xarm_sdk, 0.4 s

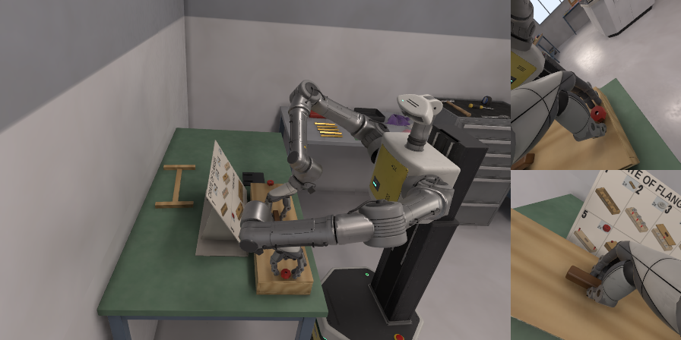R 568 68 82, 1 14 -99, 100 -5 1, 16, tips 16 33 134, 25 65 135, 7 66 135, -10 66 130. L 581 340 88, 0 0 -100, 100 -5 0, 39, tips 14 -23 134, 26 -79 136, 7 -78 135, -11 -44 71. Base. Camera 799 1022 866, -12 -85 -51, -99 10 7
right.set_servo_cartesian([568.0, 67.7, 82.4, 179.7, -7.9, 87.4])
right.set_gripper_position(129)
right.move_thumb(15.8, 33.4, 133.7)
right.move_index(24.8, 65.2, 135.2)
right.move_middle(6.6, 65.7, 135.2)
right.move_ring(-10.1, 65.9, 130.2)
left.set_servo_cartesian([580.6, 340.4, 87.9, -180.0, -0.2, 87.1])
left.set_gripper_position(320)
left.move_thumb(14.1, -23.0, 133.8)
left.move_index(25.9, -78.6, 135.7)
left.move_middle(7.1, -78.0, 135.0)
left.move_ring(-10.6, -43.5, 71.5)
base.move(0.0, 0.0, 0.0)

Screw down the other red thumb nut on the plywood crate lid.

right.set_servo_cartesian([567.0, 68.6, 76.7, 180.0, -7.8, 87.3])
right.set_gripper_position(7)
right.move_thumb(9.8, 68.5, 118.7)
right.move_index(21.9, 45.4, 127.2)
right.move_middle(5.9, 54.6, 130.8)
right.move_ring(-10.8, 60.0, 127.4)
left.set_servo_cartesian([581.6, 340.6, 87.9, -179.9, 0.3, 87.1])
left.set_gripper_position(268)
left.move_thumb(15.1, -27.0, 133.8)
left.move_index(25.9, -72.6, 134.7)
left.move_middle(7.1, -74.0, 135.0)
left.move_ring(-10.6, -43.6, 71.5)
